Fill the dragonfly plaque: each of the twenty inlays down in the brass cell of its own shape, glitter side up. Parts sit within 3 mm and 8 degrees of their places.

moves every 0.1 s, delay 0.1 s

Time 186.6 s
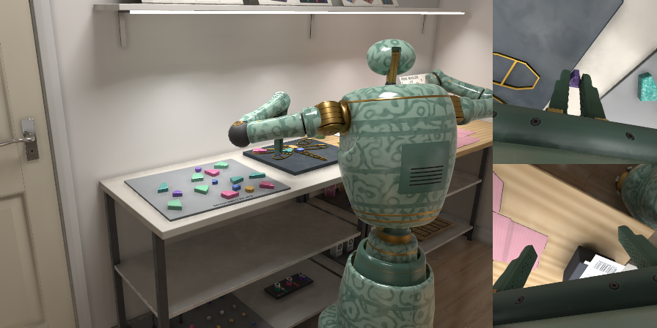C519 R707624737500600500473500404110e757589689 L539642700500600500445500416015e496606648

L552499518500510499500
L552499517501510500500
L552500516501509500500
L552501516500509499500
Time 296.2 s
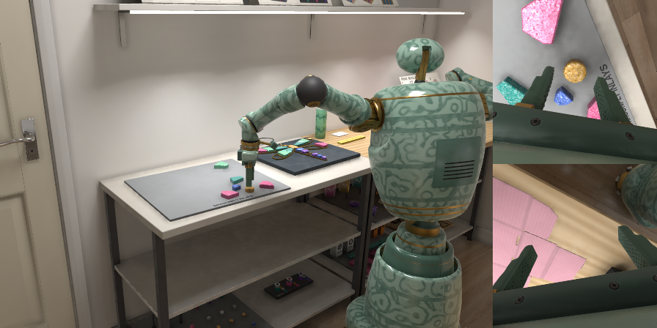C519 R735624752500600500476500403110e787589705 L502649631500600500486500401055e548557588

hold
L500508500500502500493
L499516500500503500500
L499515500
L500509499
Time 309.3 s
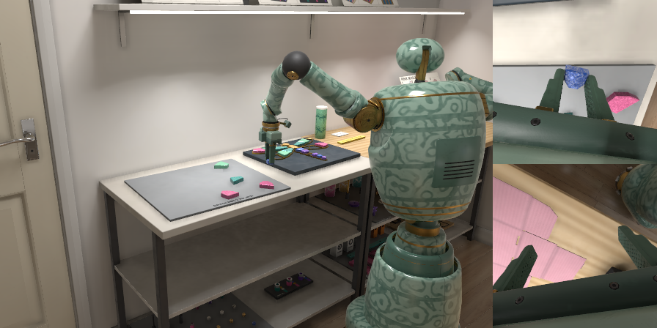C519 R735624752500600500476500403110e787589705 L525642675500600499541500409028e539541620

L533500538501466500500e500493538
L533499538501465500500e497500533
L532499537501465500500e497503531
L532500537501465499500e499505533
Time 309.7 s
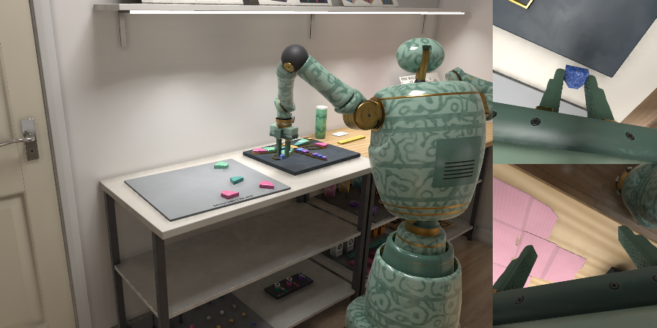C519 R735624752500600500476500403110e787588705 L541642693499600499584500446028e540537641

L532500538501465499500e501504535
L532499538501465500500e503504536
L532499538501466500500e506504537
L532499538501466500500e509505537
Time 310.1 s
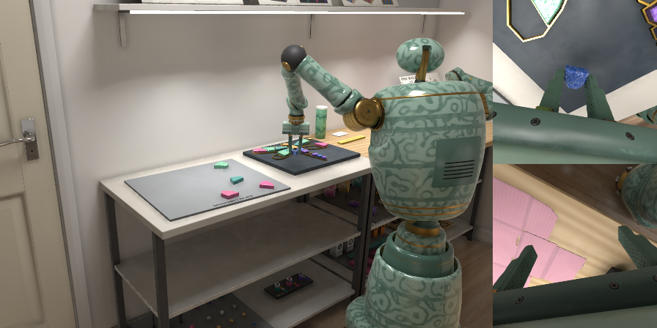C519 R735624752500600500476500403110e787588705 L553642707500600499599500488028e541538654

L532500538501465500500e511506537
L531501537501466500500e512507536
L528502533501469500500e511509532
L523504528501473500500e506512525
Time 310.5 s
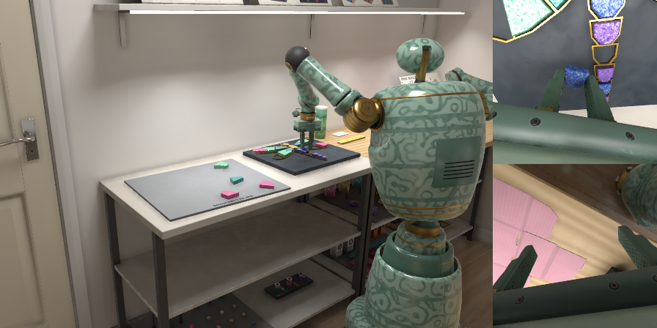C519 R736624752500600500476500403110e787589705 L569643724500600499591501542028e548542674

L516505520502480500500e500515517
L509505513501487500500e497513510
L503504506501493500500e496509504
L500503502e495507500
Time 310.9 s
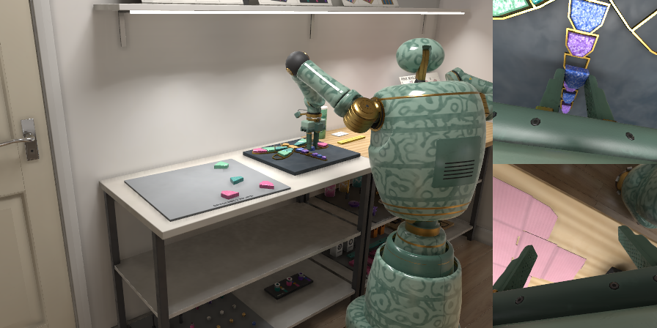C519 R735624752500600500476500403110e787588705 L574646730500600499579500561028e547547679

hold
hold
hold
hold
L498504500
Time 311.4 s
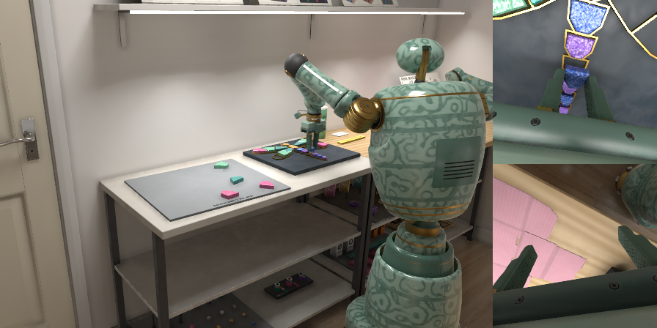C519 R736624752500600500476500403110e787589705 L574646730500600500579500561028e546548679

L497509500e494511502
L498510500500499500500e492513501
L499509500e494511501
L500507500e496508501
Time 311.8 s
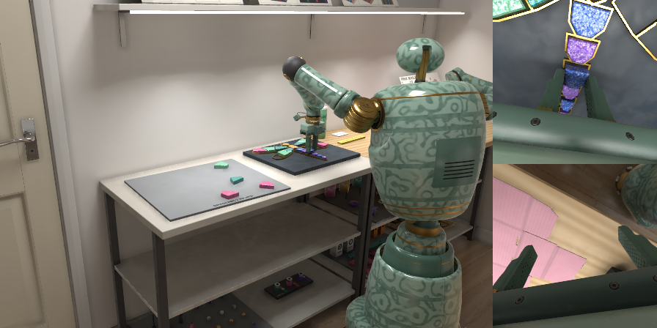C519 R735624752500600500476500403110e787589705 L573649730500600500579500561028e544552680

L500505500e496506500
Le498503500
hold
hold
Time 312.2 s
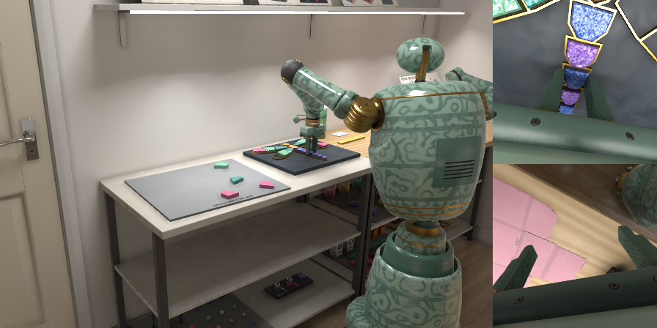C519 R735624752500600500476500403110e787588705 L573651731500600500579500561028e543554680

hold
L501500499500500500525
hold
hold
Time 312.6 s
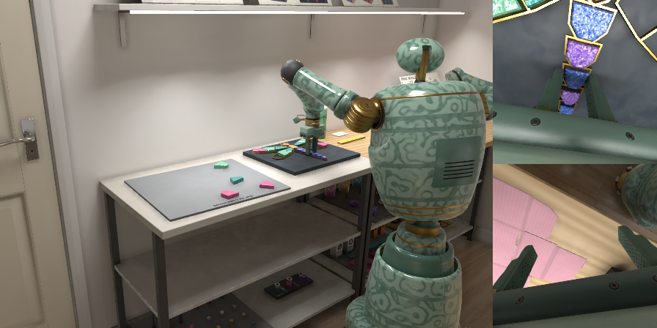C519 R735624752500600500476500403110e787588705 L573651730500600500579500561054e543554680

hold
L500498499
L500491500e495501494
L499485499e491504490
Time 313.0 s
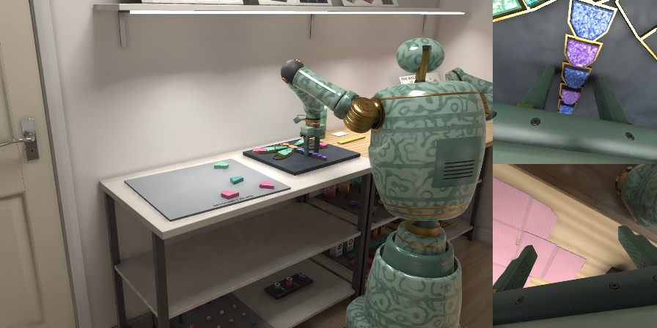C519 R736624752500600500476500403110e787588705 L573650731500600500579500561053e543554679

L496486496500497500500e491502488
L493489493500493500500e491502487
L486493488500489500500e487504481
L479495482500486500500e485502474
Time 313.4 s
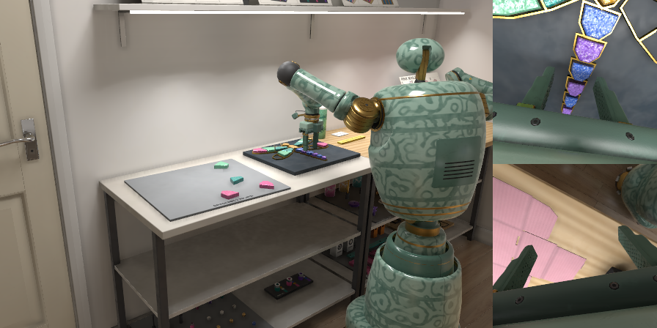C519 R736624752500600500476500403110e787589705 L569645728500600500573500569053e538556673

L473496475500484500500e484501467
L469498471500482500500e484502462
L467499469500481500500e487501461
L466499469499481500500e488505460
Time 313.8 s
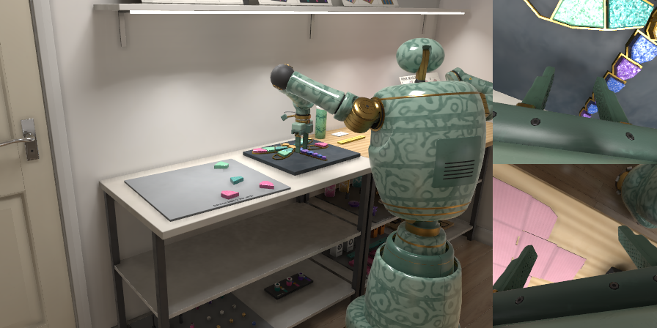C519 R735624752500600500476500403110e787588705 L556645716501600501552499585053e531556657

L466499469499482501500
L466500469500482501500
L466499469500481501500
L466499469499481501500
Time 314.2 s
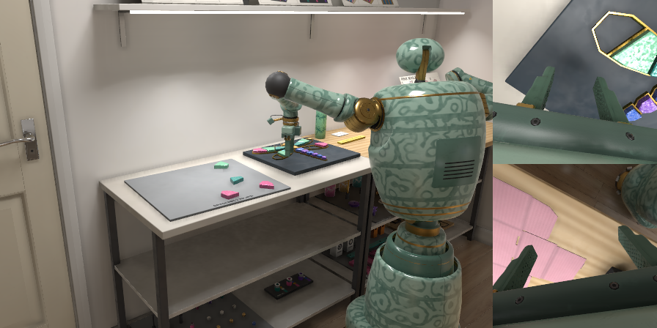C519 R735624752500600500476500403110e787588705 L542644703501600501527499596053e526563637

L466499470499482501500
L467500471499482501500e503506467
L468500470499482501500
L466498468499481501500
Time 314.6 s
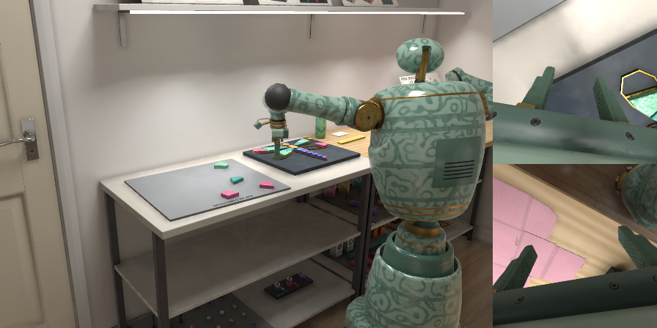C519 R735624752500600500476500403110e787589705 L530645693501600501504499600053e525568625

L465498468499481501500
L465499468499481501500
L466499469500481500500
L467499469500482500500
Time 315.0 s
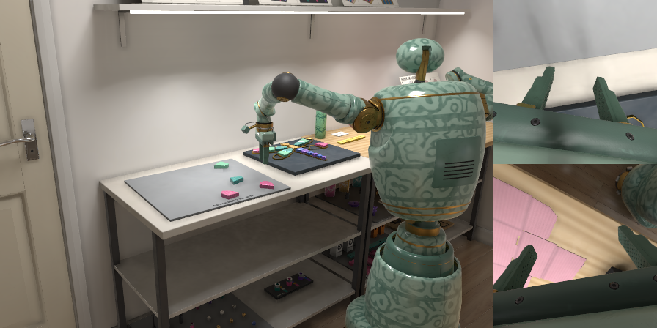C519 R735624752500600500476500403110e787589705 L513645678501600500472500596053e532557616

L467499469500482501500
L466499469499481501500
L467500469499481500500
L468502471500482500500
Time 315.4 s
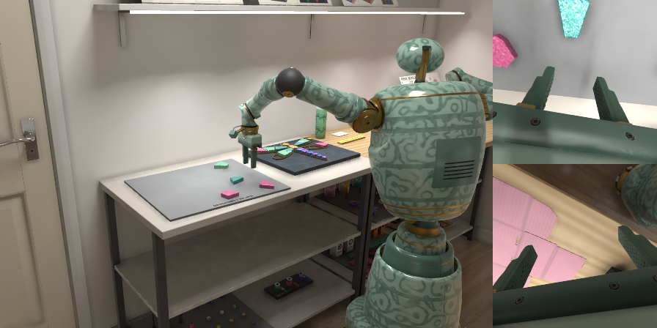C519 R735624752500600500476500403110e787589705 L501644666500600500450500586053e534554613

L471504474500482501500
L475505477500482501500
L483507483499485500500
L489507489499489500500
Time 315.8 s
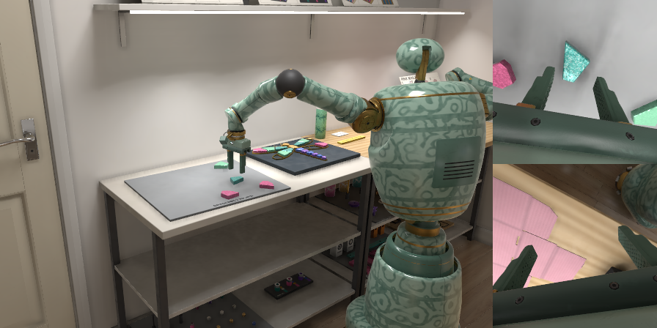C519 R735624752500600500476500403110e787589705 L489646656500600500429500570053e534555612

L495506495500494501500
L499503499
L500501500
hold
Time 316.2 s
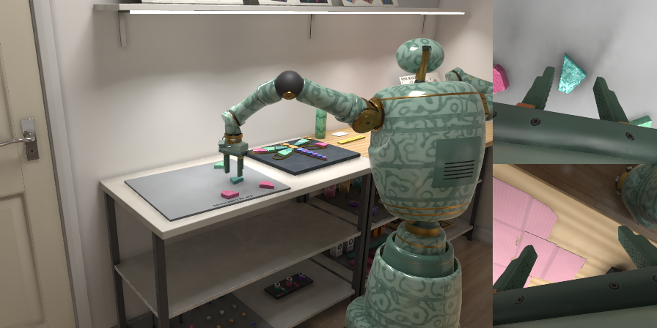C519 R735624752500600500476500403110e787589705 L487649654500600500423500564053e533556613

hold
hold
L501508499e497507498
L500516498
L499516498500499500500
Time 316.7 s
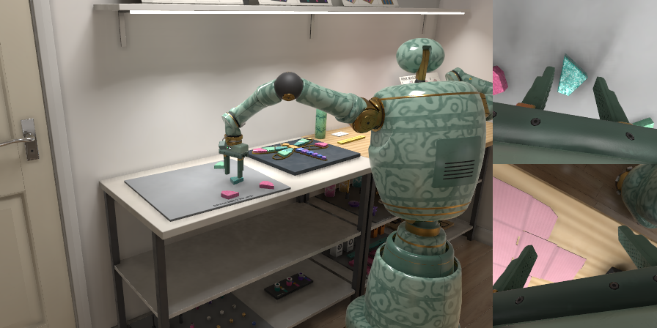C519 R736624752500600500476500403110e787588705 L487652654500600500423500564053e532558612

L500510499
L501504500500500500500
hold
hold
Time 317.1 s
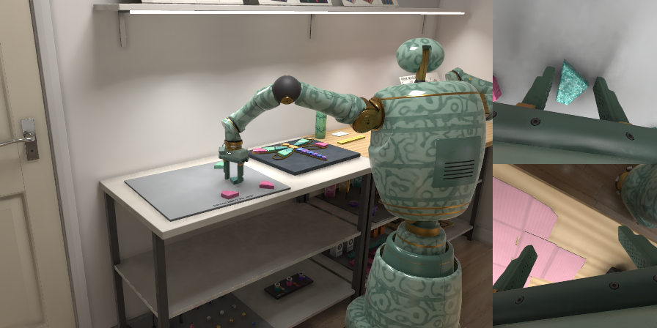C519 R735624752500600500476500403110e787588705 L487655654500600500423500564053e531560613

L500500500500500500482
hold
hold
L500499499
L500498499
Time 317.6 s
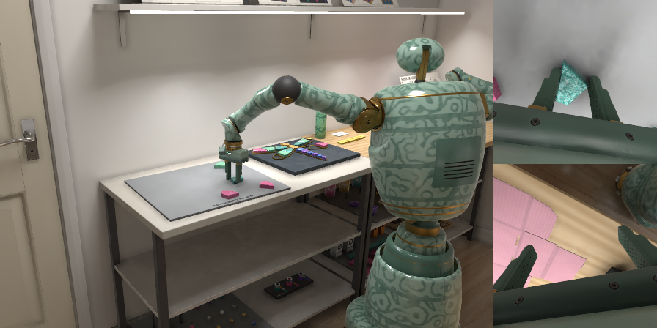C519 R735624752500600500476500403110e787588705 L487655653500600500423500564038e531560613

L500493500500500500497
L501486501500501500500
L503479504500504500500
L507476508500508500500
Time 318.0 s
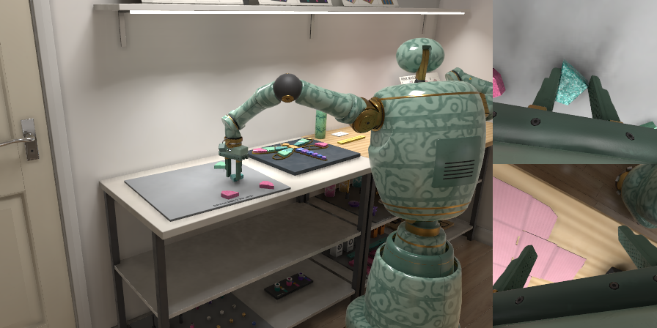C519 R735624752500600500476500403110e787588705 L487650654500600500425500566038e533557612

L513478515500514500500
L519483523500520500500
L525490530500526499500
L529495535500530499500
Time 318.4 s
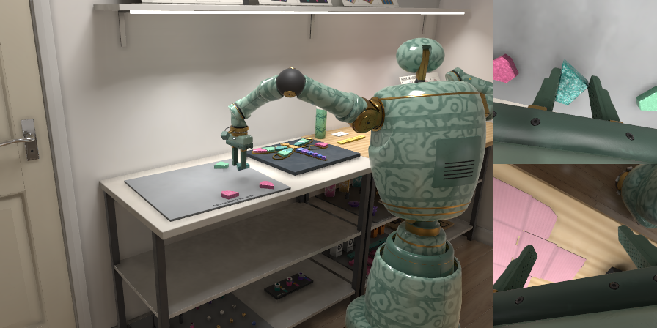C519 R736624752500600500476500403110e787588705 L495642663500600500446500584038e534554612

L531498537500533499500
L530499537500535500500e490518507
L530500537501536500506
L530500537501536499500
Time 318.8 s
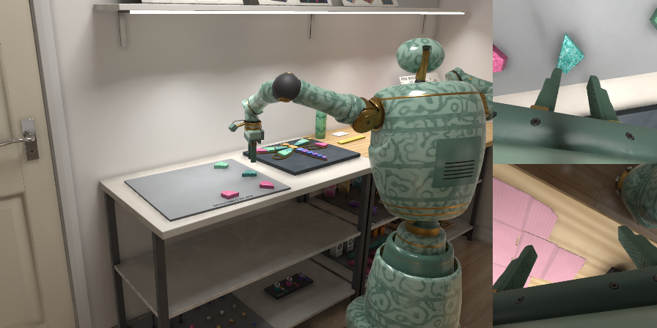C519 R735624752500600500476500403110e787589705 L508642680499600500496500600035e530561616

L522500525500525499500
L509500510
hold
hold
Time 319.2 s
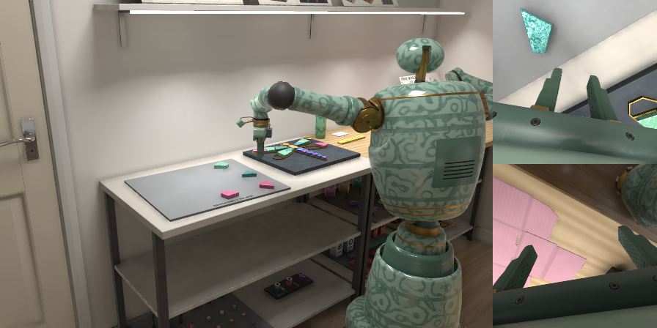C519 R735624752500600500476500403110e787589705 L514642686500600499518501598035e527566618

L495502495500496500519
L489504490500493500500
L483503483501489500500
L478503479501486500500
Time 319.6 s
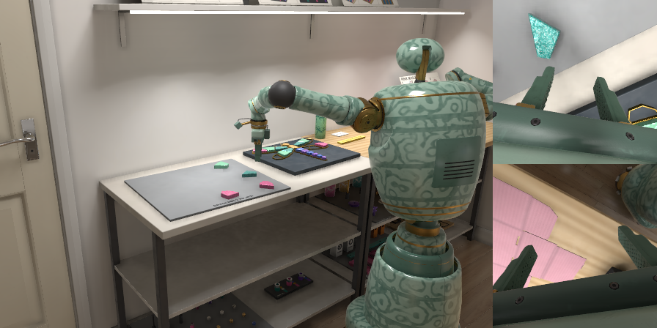C519 R735624752500600500476500403110e787589705 L511643683500600500511500599054e528565618

L477503478500485501500
L479505480500486500500
L485505485500489500500
L490505490500492500500
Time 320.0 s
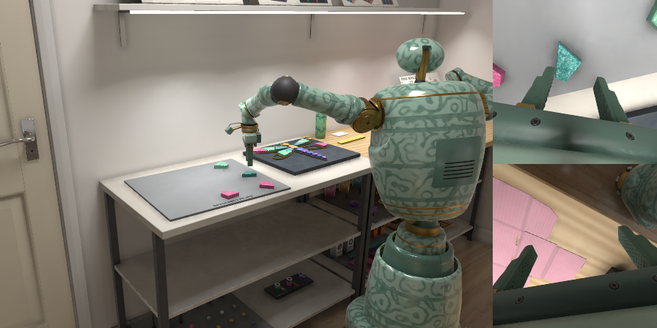C519 R735624752500600500476500403110e787588705 L501645675500600500490500599054e530561615

L495504495
L499503498
hold
L501500500
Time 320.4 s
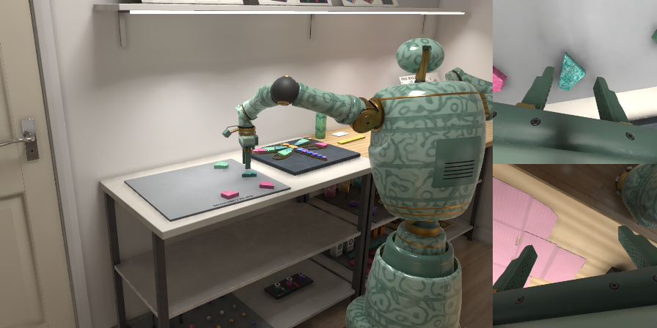C519 R735624752500600500476500403110e787589705 L500647673500600500485500599054e530561615

hold
hold
L500505499
L499511499
L499515499
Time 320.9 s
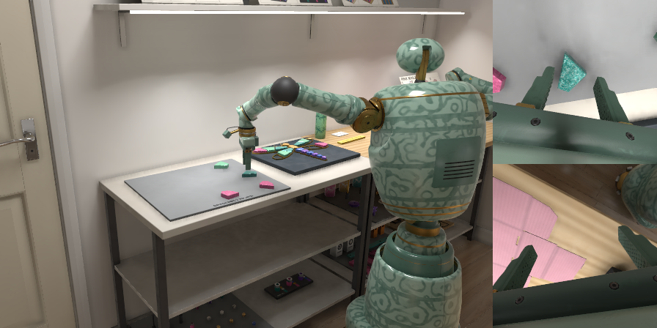C519 R735624752500600500476500403110e787589705 L499649673500600500485500599054e530562615

L500516499
L500513499500499501500
L500508500
hold
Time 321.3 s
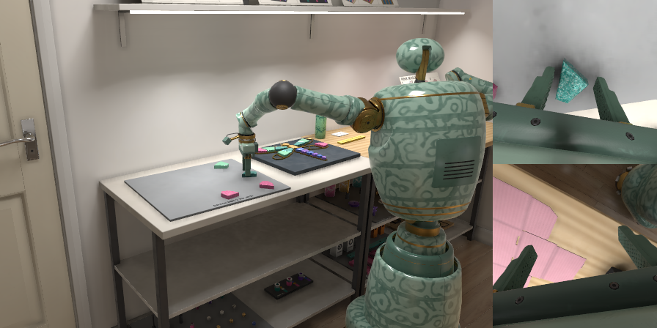C519 R735624752500600500476500403110e787589705 L499655673500600500484500599054e528565616

L500500500
hold
hold
L500500500500500500481
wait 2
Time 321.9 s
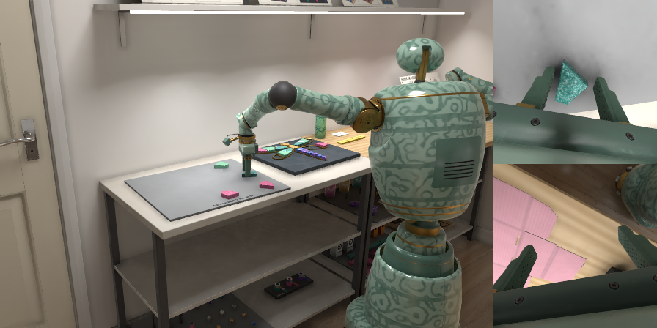C519 R735624752500600500476500403110e787589705 L499655673500600500484500599038e528565616

hold
L500496499
L500489499
L502482502500502500500
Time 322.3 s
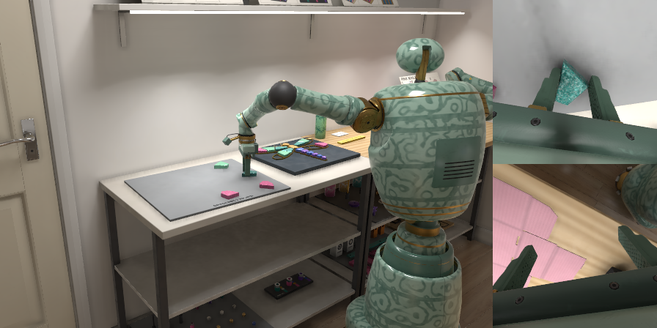C519 R735624752500600500476500403110e787589705 L499653673500600500484500599038e529564616

L505478505499506500500
L510477511499511500500
L517481518500516499500e499503501
L523487526500521499500e495512504
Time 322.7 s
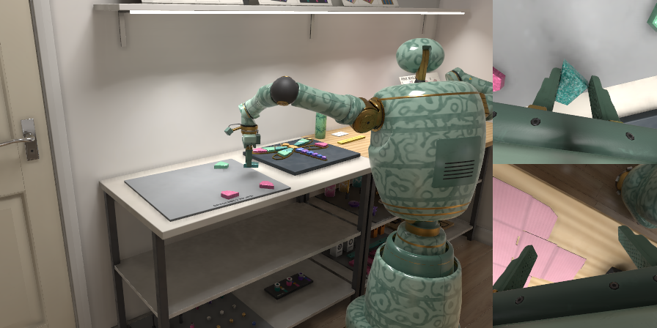C519 R736624752500600500476500403110e787589705 L504644678500600500499500600038e530562616

L527493532500526500500e491520509
L529496534500529500500e488530514
L529499534500530499500e487544515
L527500530500529499500e488573518
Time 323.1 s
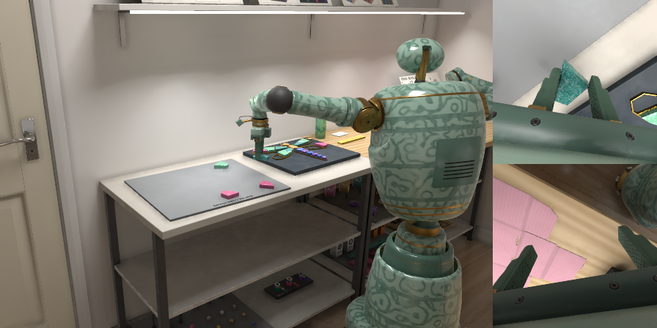C519 R736624752500600500476500403110e787589705 L516642692500600499540501592038e525575621

L522501525500525499500
L519500524501522500500
L521500525501523501500
L525499530500527501500
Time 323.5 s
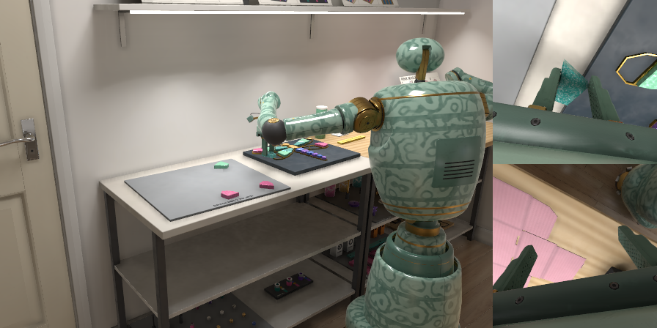C519 R735624752500600500476500403110e787588705 L525642702500600500570500571038e524602631

L529499534500531500500
L531500537500533500500e506516543
L532500536500534499500e506507541
L531500536500534499500e507502540
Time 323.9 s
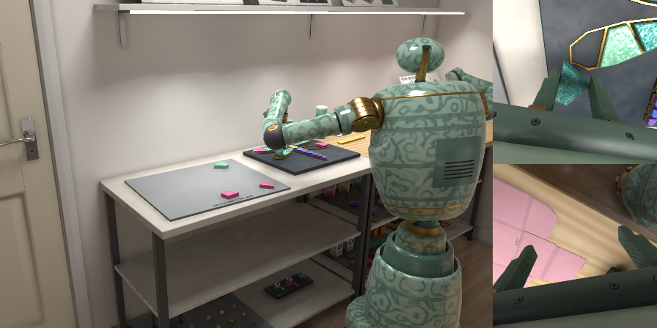C519 R735624752500600500476500403110e787588705 L539642718500600499596500530038e527609650

L531500536501533499500e509502540
L531500535501533500500e511500539
L531500535501534500500e514499539
L531499535501534500500e516499539
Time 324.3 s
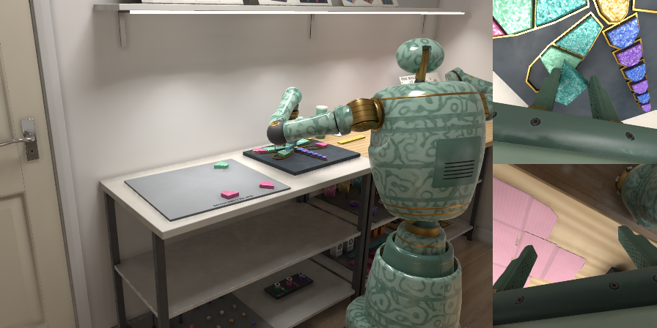C519 R735624752500600500476500403110e787588705 L552642733500600499598500479038e532609667

L531500536501533499500e519499538
L531501536500533499500e523501538
L530502534500532500500e525501536
L527504530501530500500e524503530
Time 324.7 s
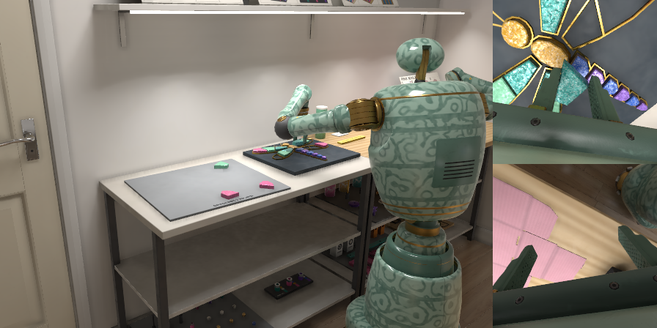C519 R735624752500600500476500403110e787588705 L566643749500600499576499435038e542609684

L522505525501525499500
L514506517501518499500
L508507510501511500500
L503505504501505500500
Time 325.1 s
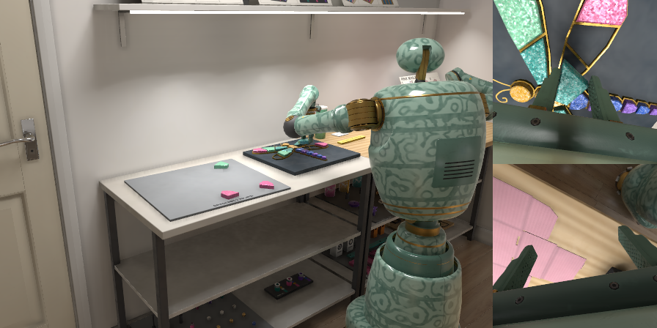C519 R735624752500600500476500403110e787588705 L573645757500600500554500416038e550611691

L501503500
L500501499500500500500
hold
hold
L500500499
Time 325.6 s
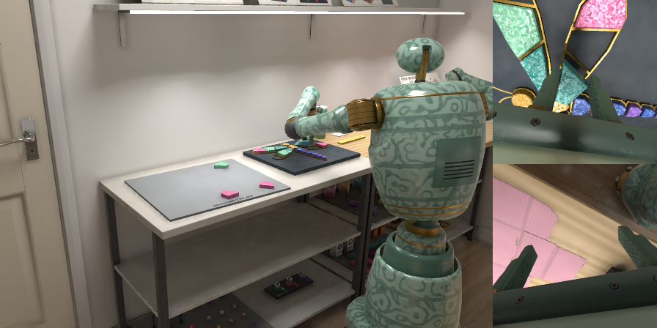C519 R735624752500600500476500403110e787588705 L573646757500600500552500415038e550612692

L501504500
L501509500500499500500
L501511500
L501510499
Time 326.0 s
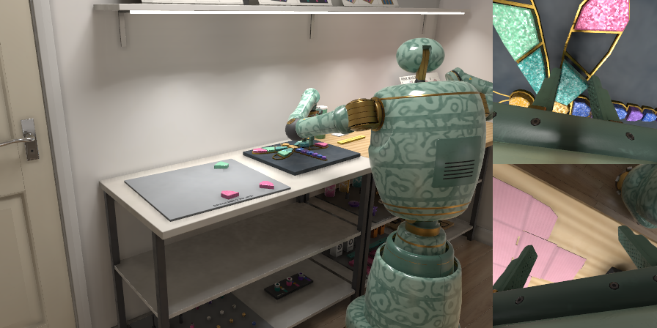C519 R735624752500600500476500403110e787588705 L573649757500600500553500415038e551614691

L500507499
L500505500
L500503500
hold
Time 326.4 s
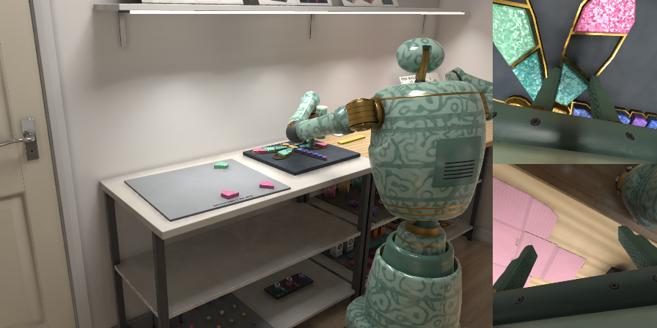C519 R736624752500600500476500403110e787588705 L573652757500600500553500415038e551616691

hold
L500500499500500500510
hold
hold
